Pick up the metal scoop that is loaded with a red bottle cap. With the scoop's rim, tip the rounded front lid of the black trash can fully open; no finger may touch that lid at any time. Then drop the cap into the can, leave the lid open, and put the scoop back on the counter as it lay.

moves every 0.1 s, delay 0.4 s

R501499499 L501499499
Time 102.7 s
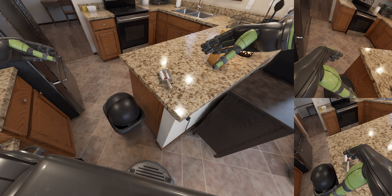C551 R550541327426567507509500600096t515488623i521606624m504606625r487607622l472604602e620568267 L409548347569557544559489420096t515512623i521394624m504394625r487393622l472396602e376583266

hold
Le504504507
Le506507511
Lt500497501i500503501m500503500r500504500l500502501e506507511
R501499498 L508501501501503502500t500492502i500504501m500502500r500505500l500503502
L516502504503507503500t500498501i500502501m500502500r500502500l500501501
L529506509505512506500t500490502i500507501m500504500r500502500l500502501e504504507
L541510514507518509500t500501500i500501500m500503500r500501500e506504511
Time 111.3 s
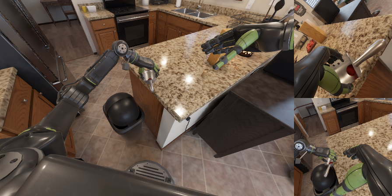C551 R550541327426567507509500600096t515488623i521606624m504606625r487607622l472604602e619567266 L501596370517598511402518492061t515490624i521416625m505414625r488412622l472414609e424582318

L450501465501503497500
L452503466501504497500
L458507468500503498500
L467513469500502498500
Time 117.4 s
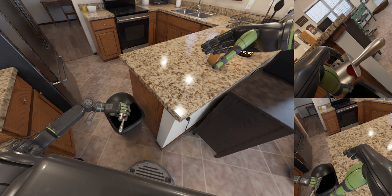C551 R550541327426567507509500600096t515488623i521606624m504606625r487607622l472604602e620568266 L460648340548587512413548503060t515490624i521416625m504414625r487412622l473418610e389602271

L494496507
L495497505
L497498504
L498498503
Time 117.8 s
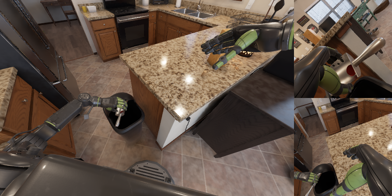C551 R550541327426567507509500600096t515488623i521606624m504606625r487607622l472604602e620567266 L455645347549587512413549503060t515490624i521416625m504414625r487412622l473418610e390600276

hold
hold
L500499499t502469495i499514499r501507499l500501500
hold
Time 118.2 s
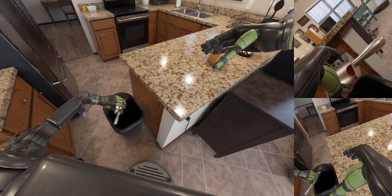C551 R550541327426567507509500600096t515488623i521606624m504606625r487607622l472604602e619567266 L453644349549587512413549503060t515490624i521416625m505414625r487412622l473418610e391600278

hold
hold
L501499499t503468494
hold
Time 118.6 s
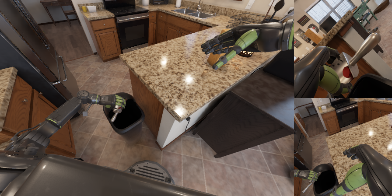C551 R550541327426567507509500600096t515488623i521606624m504606625r487607622l472604602e620567266 L453644350548587512413548503055t514488624i521419625m505417625r487412621l473418610e391600278

hold
hold
L503499494497500500500
L506500488493501501500
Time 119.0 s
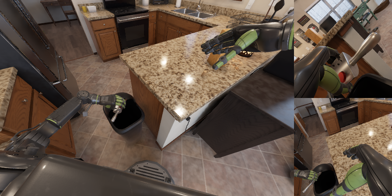C551 R550541327426567507509500600096t515488623i521606624m504606625r487607622l472604602e620567266 L453644350548587512413548503055t515488624i521419625m505417625r488413621l473419609e391600278

L511501480489501501500
L514501476485500501500
L513499479482500502500
L510496487480500502500
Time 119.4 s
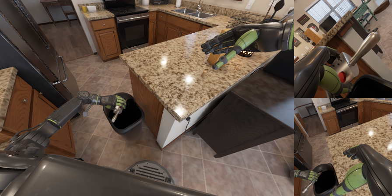C551 R550541327426567507509500600096t515488623i521606624m504606625r487607622l472604602e620567266 L454644348548587509412548502055t515488624i521419625m505417625r488413621l473419609e391600278

L507493496480501501500
L505491503480501501500
L503490507479501501500
L503490507479501501500
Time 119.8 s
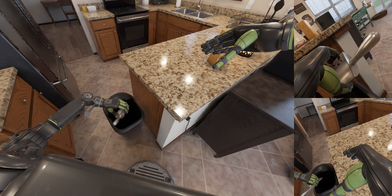C551 R550541327426567507509500600096t515488623i521606624m504606625r487607622l472604602e620567266 L459645339546588488411545491055t515488624i521419625m505417625r488413621l473419609e390599277

L503490506480500502500
L503490506480500502500
L502491506480500501500
L502491507480499500500
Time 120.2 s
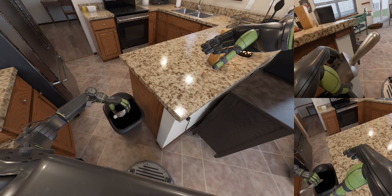C551 R550541327426567507509500600096t515488623i521606624m504606625r487607622l472604602e620567266 L460641339544581461410539479055t515488624i521419625m505417625r488413621l473419609e395599285

L500490508481497498500
L499489509482494497500i500515499m499508499l501501500
L497488509482492496500
L496488509483491495500
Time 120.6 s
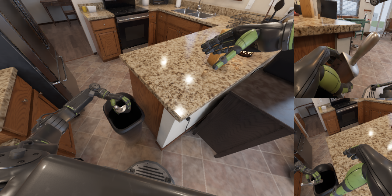C551 R550541327426567507509500600096t515488623i521606624m504606625r487607622l472604602e619567266 L461637342543566438410528468055t515488624i521419625m505417625r488413621l473419609e402599294

L497488509483491495500e504499504
L498489509484491495500e502499503
L498491507488493496500e502500501
L498494503493495498500
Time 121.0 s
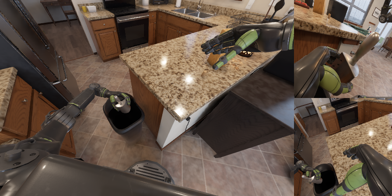C551 R550541327426567507509500600096t515488623i521606624m504606625r487607622l472604602e619567266 L461632345552544427415522452055t515488624i521419625m504417625r488413621l473419609e408599299

L499497500496498499500
L500498499
hold
hold
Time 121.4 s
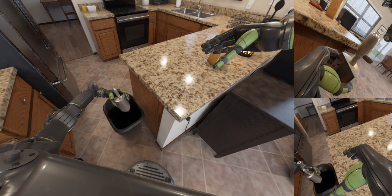C551 R550541327426567507509500600096t515488623i521606624m504606625r487607622l472604602e620567266 L460627349563525427422516439055t515488624i521419625m504417625r488413621l473419609e409599300

Lr500507500l502501500
hold
hold
L500496499503501500500
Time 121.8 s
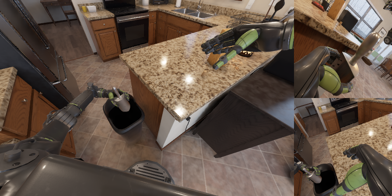C551 R550541327426567507509500600096t515488623i521606624m504606625r487607622l472604602e619567266 L460627349564523427423515438055t515488624i521419625m504417625r488413621l473419609e409599300

L500493499506502500500
L500488499512504499500
L501483499518507499500
L502479499522508499500
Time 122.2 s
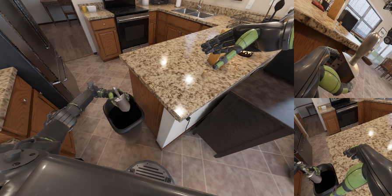C551 R550541327426567507509500600096t515488623i521606624m504606625r487607622l472604602e619567266 L460627349564523427423515438055t515488624i521419625m504417625r487413621l473419609e409599300

L501478499524509498500
L500478498524509498500
L501477498524509499500
L501477497524509499500
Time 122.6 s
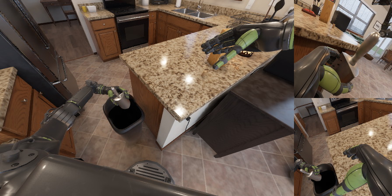C551 R550541327426567507509500600096t515488623i521606624m504606625r487607622l472604602e620567266 L460622349558538428419528449055t515488624i521419625m504417625r487413621l473419609e408597301

L501478497524509498500e492489502
L501478497523509498500
L500478497523509499500
L500478497524509499500l503500500
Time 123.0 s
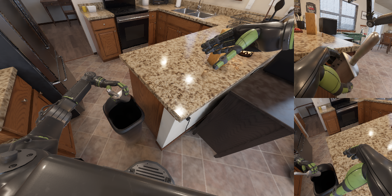C551 R550541327426567507509500600096t515488623i521606624m504606625r487607622l472604602e619567266 L460614349550561439414544474055t515488624i521419625m504417625r487413621l473419609e406594302

L500479497524509498500
L501479497523509498500
L503480497523508499500
L511484502520505501500
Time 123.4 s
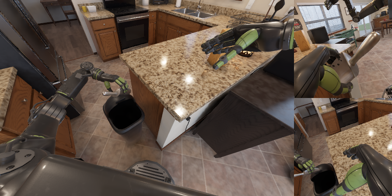C551 R550541327426567507509500600096t515488623i521606624m504606625r487607622l472604602e619567266 L460606349544579458414550503055t515488624i521419625m504417625r487413621l473419609e402589302

L523487510516500503500
L536492518512494505500l502499500
L545495523509490506500
L550497526507488507500e525495520
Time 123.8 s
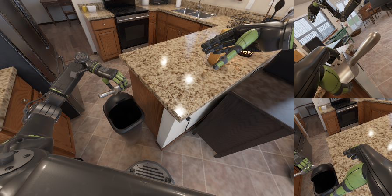C551 R550541327426567507509500600096t515488623i521606624m504606625r487607622l472604602e620567266 L461598349542589483417546531055t515488624i521419625m504417625r487413621l473419610e399586302

L552497527507487508500
L551498526507487508500t502469495l502498499
L551498526508487507500
L551497527508486507500
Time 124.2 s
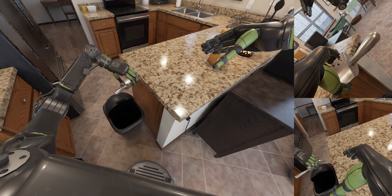C551 R550541327426567507509500600096t515488623i521606624m504606625r487607622l472604602e619567266 L477596359535594502411533530055t515488624i521419625m504417625r487413621l473419610e405585307

L551497527508486507500l502500500
L551498527508487507500
L550499526508487507500
L546504524507488506500
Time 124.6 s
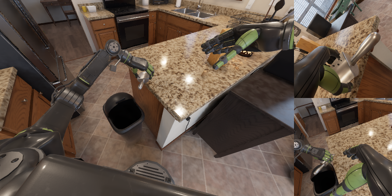C551 R550541327426567507509500600096t515488623i521606624m504606625r487607622l472604602e619567266 L499596371522596517403520515055t515488624i521419625m504417625r487412621l473419609e419582316

L538511520505490505500
L526520514504492503500
L515526508502495501500
L506528504501497500500
